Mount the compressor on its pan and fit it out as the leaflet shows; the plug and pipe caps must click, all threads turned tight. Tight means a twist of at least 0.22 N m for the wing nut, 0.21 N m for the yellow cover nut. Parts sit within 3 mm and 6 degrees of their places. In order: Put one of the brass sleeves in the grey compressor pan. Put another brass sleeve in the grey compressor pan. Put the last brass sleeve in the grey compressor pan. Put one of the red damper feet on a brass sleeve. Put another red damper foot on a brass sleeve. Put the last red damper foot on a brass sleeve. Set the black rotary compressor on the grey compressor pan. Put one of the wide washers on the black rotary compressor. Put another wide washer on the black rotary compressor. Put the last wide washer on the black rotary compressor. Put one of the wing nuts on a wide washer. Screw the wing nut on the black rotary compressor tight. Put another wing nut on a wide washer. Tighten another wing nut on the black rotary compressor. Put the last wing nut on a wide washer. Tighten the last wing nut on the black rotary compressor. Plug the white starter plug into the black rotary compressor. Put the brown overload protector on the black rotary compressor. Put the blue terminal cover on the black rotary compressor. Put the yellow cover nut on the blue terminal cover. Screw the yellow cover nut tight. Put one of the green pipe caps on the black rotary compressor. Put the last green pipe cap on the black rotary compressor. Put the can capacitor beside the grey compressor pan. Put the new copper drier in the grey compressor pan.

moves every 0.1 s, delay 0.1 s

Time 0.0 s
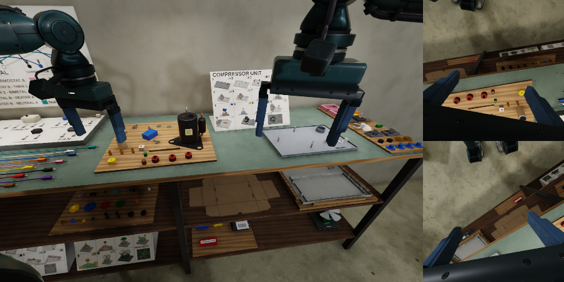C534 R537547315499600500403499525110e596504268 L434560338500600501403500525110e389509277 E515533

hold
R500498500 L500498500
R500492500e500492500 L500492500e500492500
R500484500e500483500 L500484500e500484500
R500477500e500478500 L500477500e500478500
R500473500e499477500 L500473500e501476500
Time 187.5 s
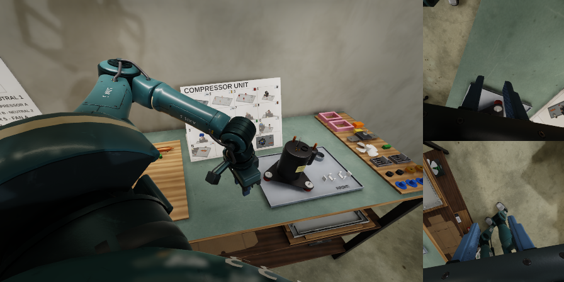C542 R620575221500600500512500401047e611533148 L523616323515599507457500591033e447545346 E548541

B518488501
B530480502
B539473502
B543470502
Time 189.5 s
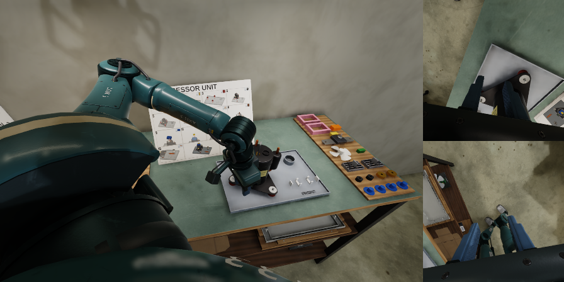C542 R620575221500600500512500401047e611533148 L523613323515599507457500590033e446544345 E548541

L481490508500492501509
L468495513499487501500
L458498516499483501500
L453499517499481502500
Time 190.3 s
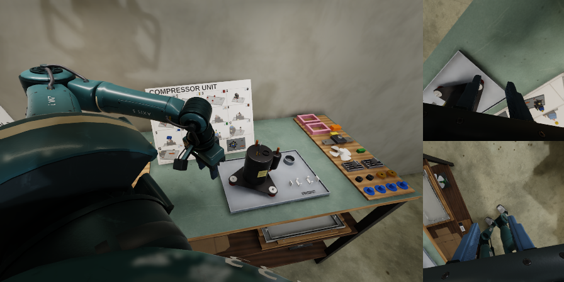C542 R620575221500600500512500401047e611533148 L493609333509599510423500564042e412544325 E548541

L452500518499481501500e467504459
L453501517499481502500e473506461
L453502517498481501500
L453502518498481501500
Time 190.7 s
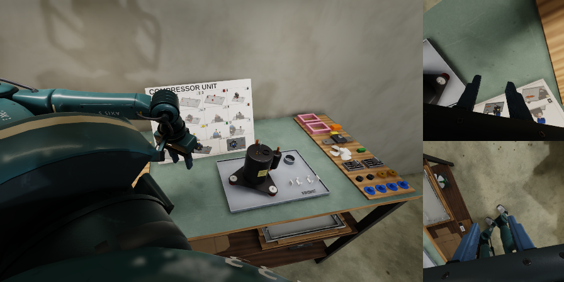C542 R620574221500600500512500401047e611533148 L473609340505599510409500541042e399545308 E548541

L453503517498480501500
L454503517499480501500e488500472
L454504518499481501500e490504474
L453505517499481501500
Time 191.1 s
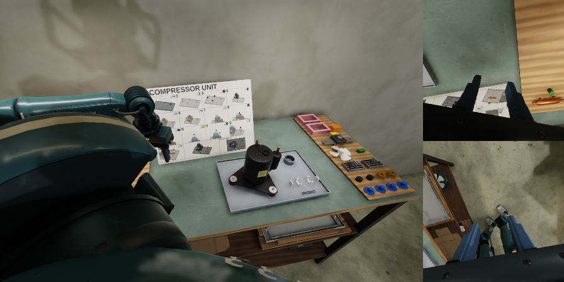C542 R620575221500600500512500401047e611533148 L455610346502600508401501517042e394545298 E548541

L453505517498481500500
L453507517498481500500e496500487
L454506517499481500500e497502489
L454507517499480500500e498505492
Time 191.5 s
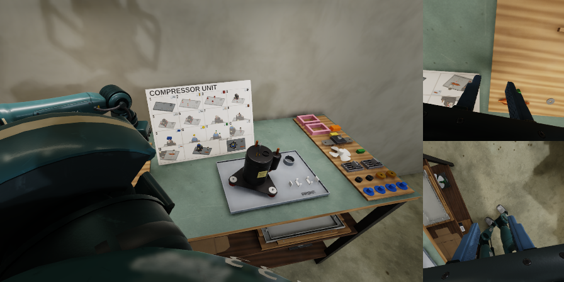C542 R620575221500600500512500401047e611533148 L433613354500600506401501486042e392546289 E548541

L454508517499480500500e500504498
L454510517498481500500e501503503
L454509517499481500500e501501504
L454509517499481500500e502503507
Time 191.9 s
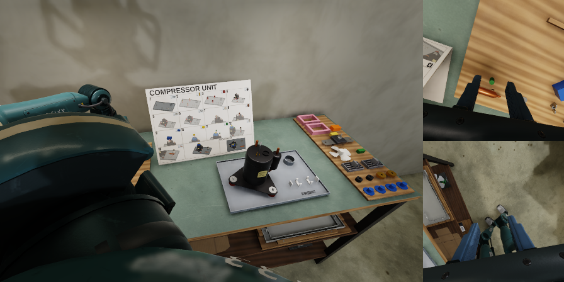C542 R620575221500600500512500401047e611533148 L413617361500600503409501458042e392548289 E548541

L454509517499481500500e503504510
L454509517499481500500e504504513
L456509517499482499500e506504517
L464508513499485500500e506505516
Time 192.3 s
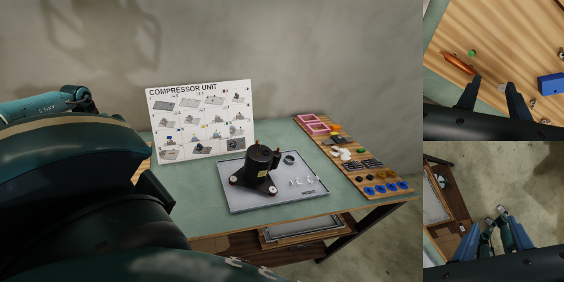C542 R620574221500600500512500401047e611533148 L394620367500600501424501435042e394549295 E548541

L475509510500489500500
L487513505500494500500
L494515502
L498511501
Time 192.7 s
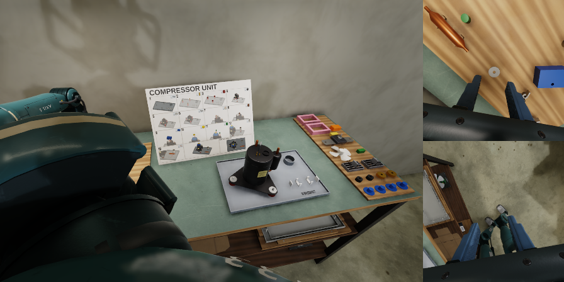C542 R620575221500600500512500401047e611533148 L385625370501600500434501425042e395551299 E548541

hold
hold
hold
L501507499
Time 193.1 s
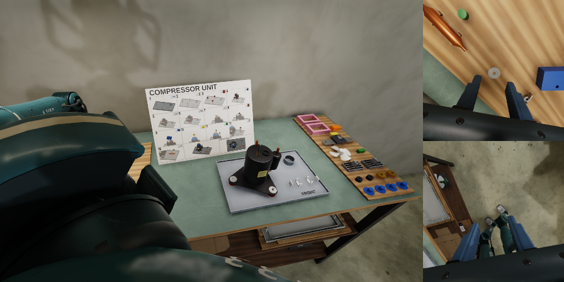C542 R620575221500600500512500401047e611533148 L384627371501600500434501425042e396552300 E548541

L501515499
L501521499
L501522499e503511503
L501520499
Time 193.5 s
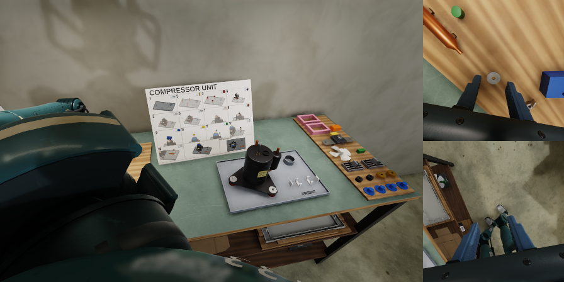C542 R620575221500600500512500401047e611533148 L385635370501600500434500425042e397554301 E548541

L500515499
hold
L500502500
hold
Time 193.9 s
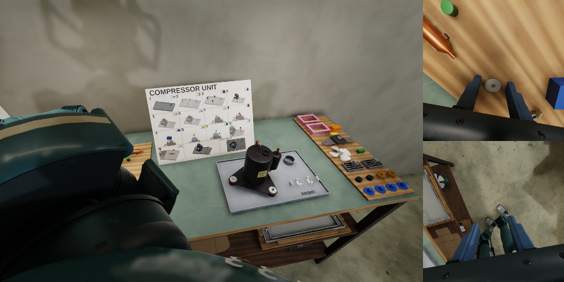C542 R620575221500600500512500401047e611533148 L385639370501600500434501425042e397556302 E548541

L500500500500500500460
L500500500500500500460
L500500500500500500460
hold
hold
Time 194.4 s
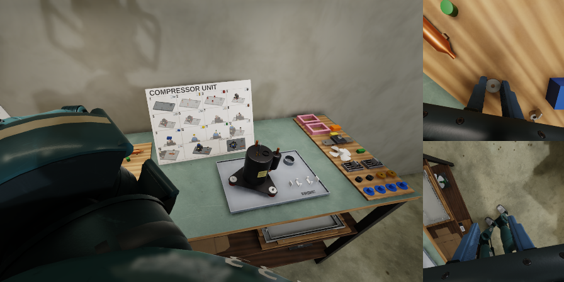C542 R620575221500600500512500401047e611533148 L385639370501600500434501425024e397556302 E548541

hold
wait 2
L500491500
L500482500
L500473499
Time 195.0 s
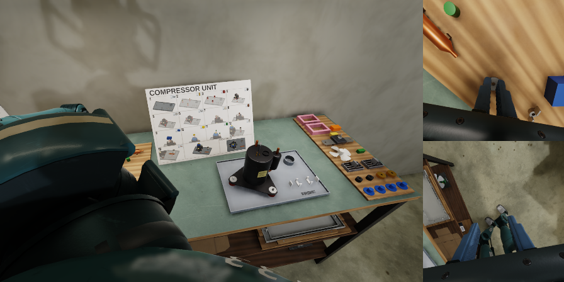C542 R620575221500600500512500401047e611533148 L385636370501600500434501425001e396555301 E548541

L501474500
L500485500
hold
hold
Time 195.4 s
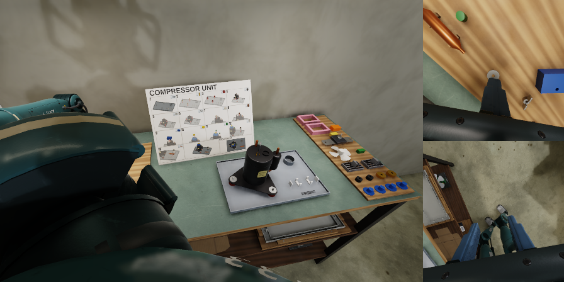C542 R620575221500600500512500401047e611533148 L385629370501600500434501425000e395552299 E548541

hold
L500493500
L500487500
L499490500
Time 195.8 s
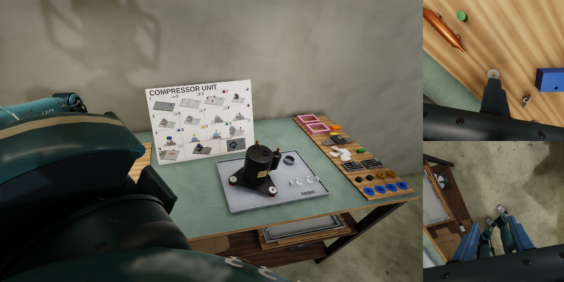C542 R620575221500600500512500401047e611533148 L385626370501600500434501425000e395551299 E548541

L499498500500500500540
L499506501500500500540
L500510501500500500540
L500508500500500500532
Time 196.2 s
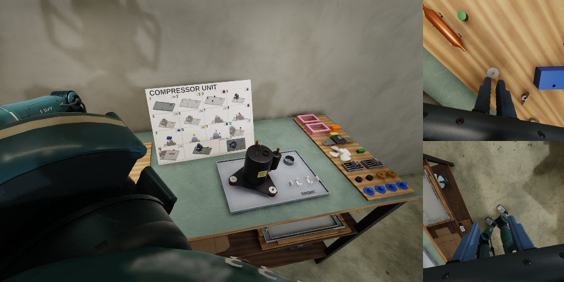C542 R620575221500600500512500401047e611533148 L384627370501600500434501425015e395551299 E548541

hold
hold
hold
hold
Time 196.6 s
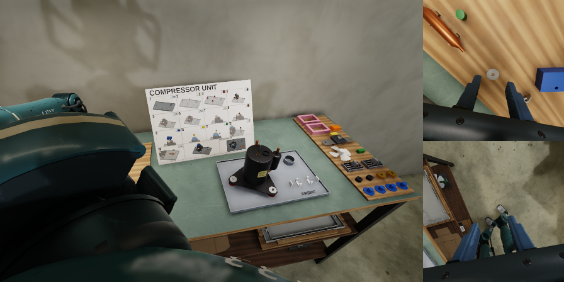C542 R620575221500600500512500401047e611533148 L384628370501600500434501425042e395551299 E548541

hold
L500507500
L500515500
L501521501
L500522501e504510506
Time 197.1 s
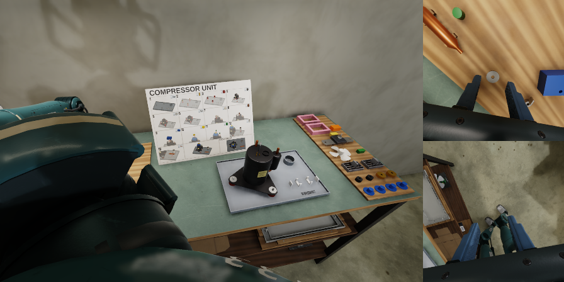C542 R620575221500600500512500401047e611533148 L384632370501600500434501425042e396552300 E548541

L500519501e504510505
L500514500
hold
L500502500
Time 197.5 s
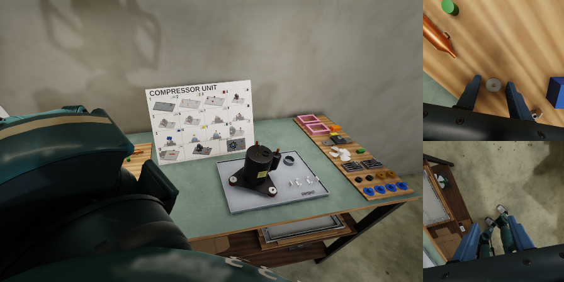C542 R620576221500600500512500401047e611533148 L384640370501600500434501425042e397556302 E548541

hold
L500501500500500500460
L500501500500500500460
L500501500500500500460
hold
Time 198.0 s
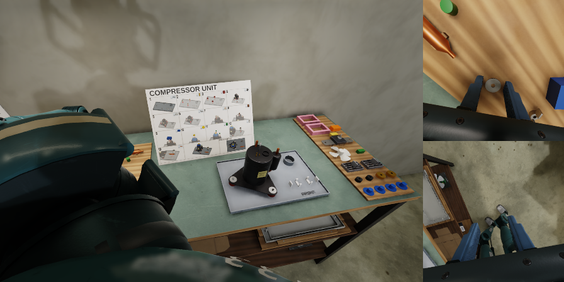C542 R620576221500600500512500401047e611533148 L384640370501600500434500425026e397556303 E548541

hold
hold
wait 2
L500492500
L500482500
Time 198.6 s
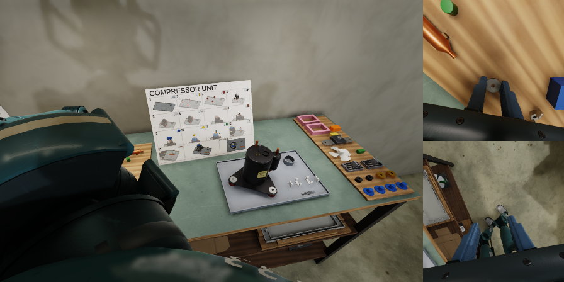C542 R620576221500600500512500401047e611533148 L384640370501600500434500425023e397555302 E548541

L500471500
L503464499
L512458499e494488490
L521458499499499500500e495490489
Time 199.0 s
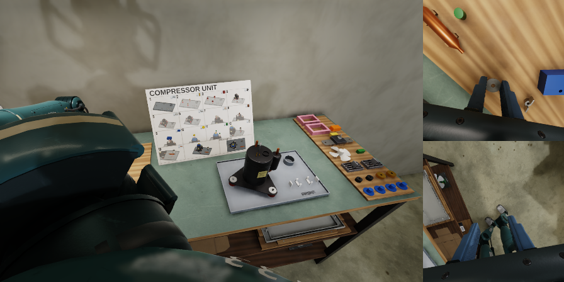C542 R620575221500600500512500401047e611533148 L385627370500600500434501425023e395550298 E548541

L526467500500494500500
L529480499500488500500
L533488499501484501500
L538491499501482501500
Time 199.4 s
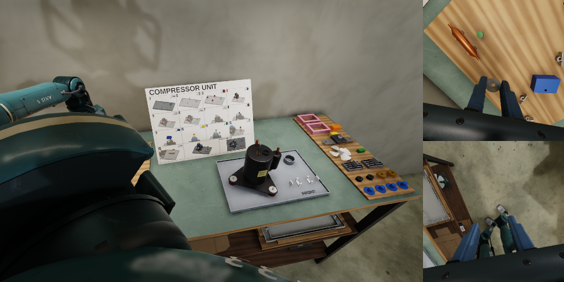C542 R620575221500600500512500401047e611533148 L395614370500600501441501420023e394547296 E548541

L545490499501481501500
L551490499500481501500e504499510
L553490499500481501500e506501515
L553490499501481501500e507499517
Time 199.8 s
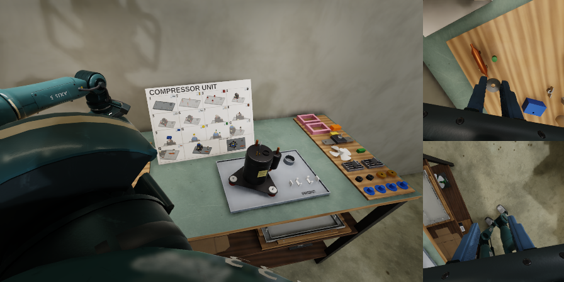C542 R620575221500600500512500401047e611533148 L416610370497600501467500406023e395545300 E548541

L552490498501481501500e509498520
L552490498500481501500e512499524
L552491498500480501500e515500527
L552492498500480502500e518499530
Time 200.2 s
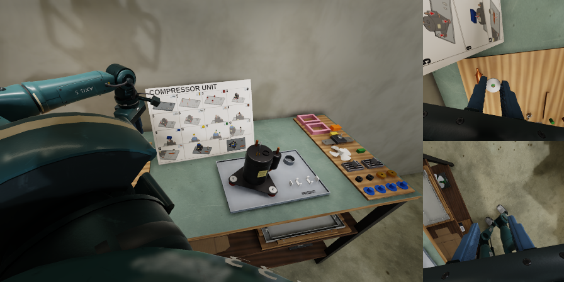C542 R620575221500600500512500401047e611533148 L438605370495600501494500400023e400545309 E548541

L553493498500481502500e521498532
L553494498500481501500
L553494498500481501500
L552495498499481501500
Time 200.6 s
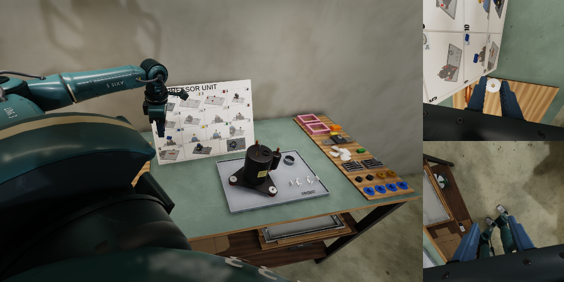C542 R620575221500600500512500401047e611533148 L457603369492600499519500402023e407544320 E548541

L552495498499481501500
L553496498500481501500
L553497498500481501500
L553498498499481501500
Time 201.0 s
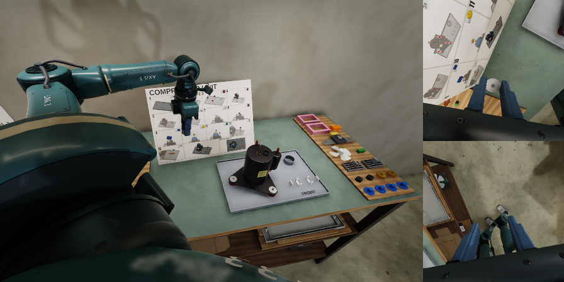C542 R620575221500600500512500401047e611533148 L482600369490599495548500412023e425543336 E548541

Re500500500 L554498498499481501500e544495523
L554499498499481501500e546494520
L553499498499481501500
L553500497499481501500
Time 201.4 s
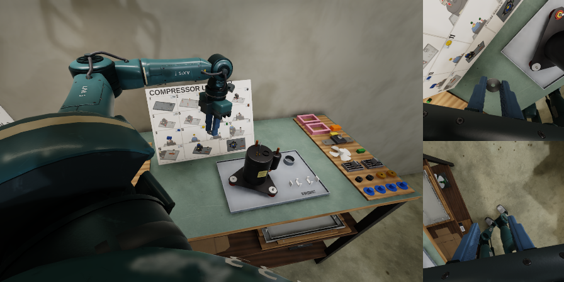C542 R620575221500600500512500401047e611533148 L505600368490599490570500429023e444542345 E548541

L553500498499481501500
L552500498499481500500
L544501498499481500500
L536503498499482500500
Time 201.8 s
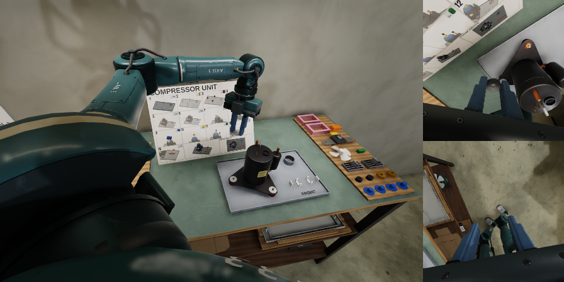C542 R620575221500600500512500401047e611533148 L527600368492599486587500451023e464542348 E548541

L532507499499485500500
L532514499499488500500
L528528498
L521540499
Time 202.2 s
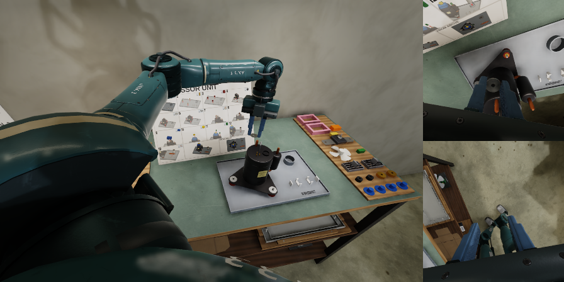C542 R620575221500600500512500401047e611533148 L541604368495598483595500470023e477545348 E548541

L511543500
L503538500
L500529500
L500520500
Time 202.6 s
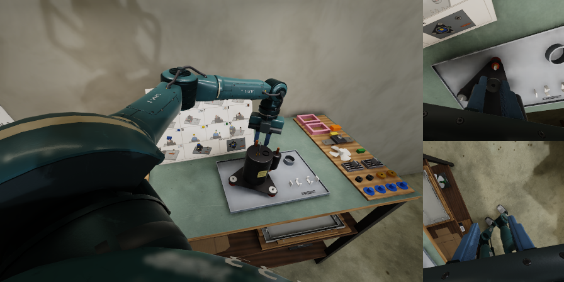C542 R620575221500600500512500401047e611533148 L545621367495598483595500470023e481552347 E548541

L500511500
hold
hold
hold
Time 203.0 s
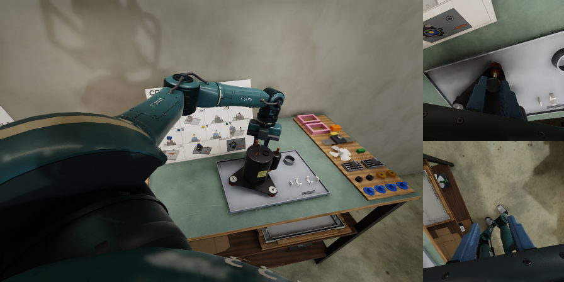C542 R620575221500600500512500401047e611533148 L545625368495598483595500470023e482554346 E548541

L501505500
L502510499
L502512499
L501510500
L500508500500499500500
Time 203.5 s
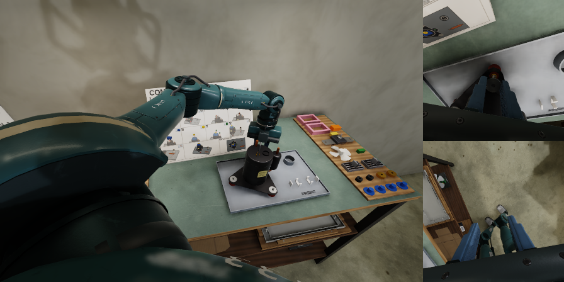C542 R620575221500600500512500401047e611533148 L545629367495598483595500469023e483556346 E548541

L500506500
L500505500
L500504500
L500503500
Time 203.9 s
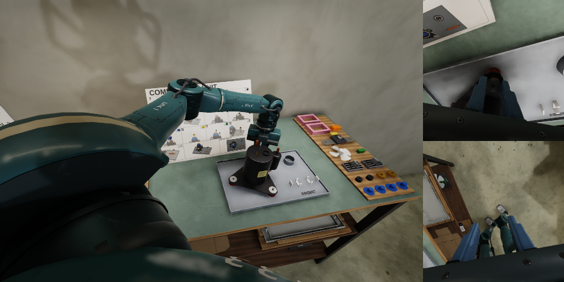C542 R620575221500600500512500401047e611533148 L545631367495598483595500470023e484557345 E548541

L500501500
hold
hold
L500502500
L500505500500500500510
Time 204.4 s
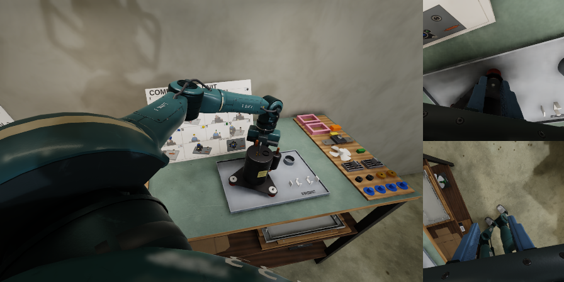C542 R620575221500600500512500401047e611533148 L545632367495598483595500470023e484557345 E548541

hold
L500502500
hold
L500499500
L500491500
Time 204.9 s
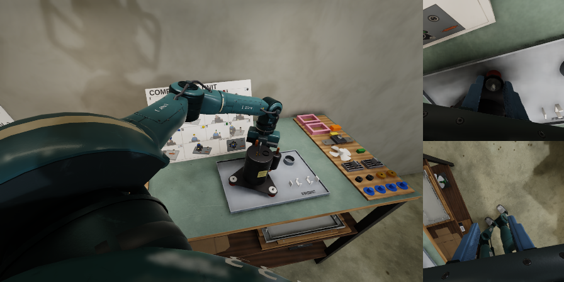C542 R620575221500600500512500401047e611533148 L545633367495598483595500470033e484558345 E548541

L500481500
L500469500
L497461501e493478505
L489455502
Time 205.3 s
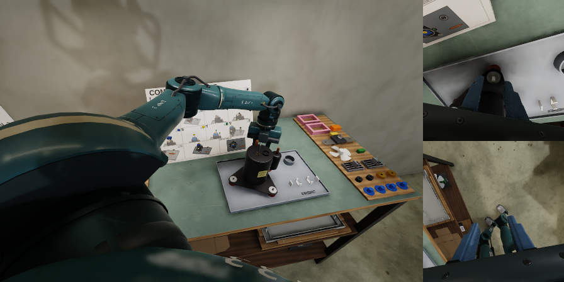C542 R620575221500600500512500401047e611533148 L545624367495598483595500470033e481551347 E548541

L479454503
L465463505499503501500
L454473507498505501512
L448483508498506501500
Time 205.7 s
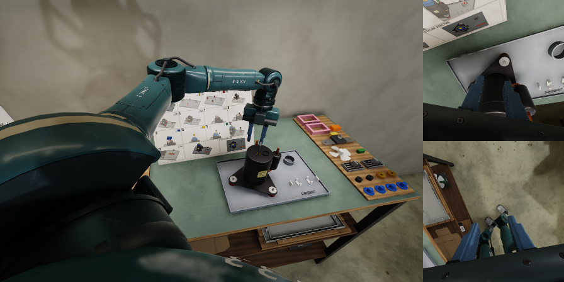C542 R620575221500600500512500401047e611533148 L534607369494598483595500468033e467544348 E548541

L446488508498505501500
L445490507498505501500
L445490507499505501500
L445490508499505501500
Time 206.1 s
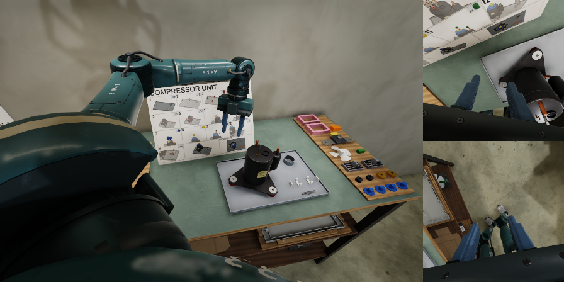C542 R620575221500600500512500401047e611533148 L511602371492598481592500461045e448543346 E548541

L445490508498505501500
L444491508498505501500
L444491506499505501500
L444492505499505501500
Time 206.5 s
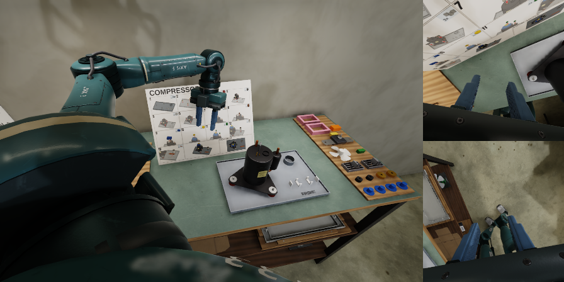C542 R620575221500600500512500401047e611533148 L488598374490597480589500454045e432542340 E548541

L445492504498504501500
L445493503498504502500
L444493502499505502500
L444494500499505501500
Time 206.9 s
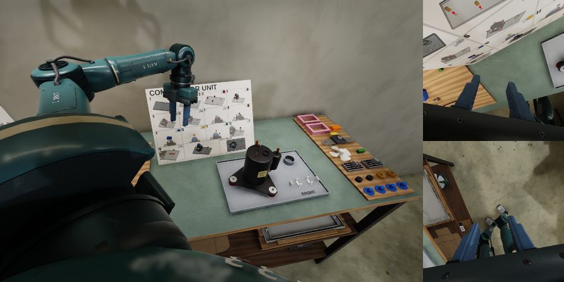C542 R620575221500600500512500401047e611533148 L467595375488597479586499449045e422543334 E548541

L444495499499505501500
L443496498499505502500
L443496497498505502500e479505478
L444497496498505501500e482504477
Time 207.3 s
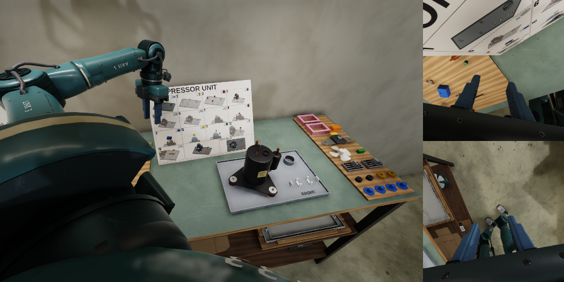C542 R620575221500600500512500401047e611533148 L444593374485597479582500443045e411543324 E548541

L445499495499505501500e481497478
Re499496499 L445500493499505501500e483486477
L444501491498505501500e485481477
L444500491498505501500e488479479
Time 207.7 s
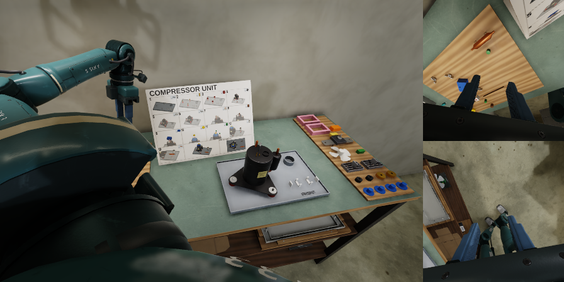C542 R620575221500600500512500401047e611533148 L420592372483596478578499437045e403542314 E548541

L445500491499504501500e490480480
L444501491499504502500e492485482
L444501490499505502500e493492485
L445501490499506501500e494494486
